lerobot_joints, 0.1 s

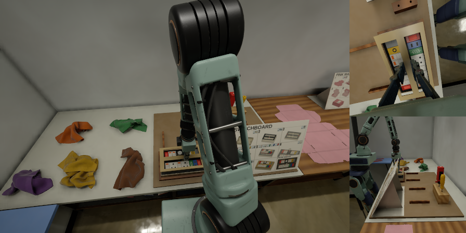R joints -23 29 -16 139 32 15 66, 337 42 106, 0 0 -100, -100 -3 0, 21. Torso joints 423. Base. Camera 0 129 780, 69 -5 -73, -8 -100 0
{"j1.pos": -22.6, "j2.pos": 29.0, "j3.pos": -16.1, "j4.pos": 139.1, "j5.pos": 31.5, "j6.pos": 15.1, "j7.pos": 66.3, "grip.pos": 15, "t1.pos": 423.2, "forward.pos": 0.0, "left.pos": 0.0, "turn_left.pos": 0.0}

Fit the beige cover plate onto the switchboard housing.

{"j1.pos": -21.3, "j2.pos": 29.7, "j3.pos": -14.8, "j4.pos": 139.0, "j5.pos": 32.2, "j6.pos": 14.4, "j7.pos": 65.4, "grip.pos": 8, "t1.pos": 423.2, "forward.pos": -0.1, "left.pos": 0.1, "turn_left.pos": 0.0}
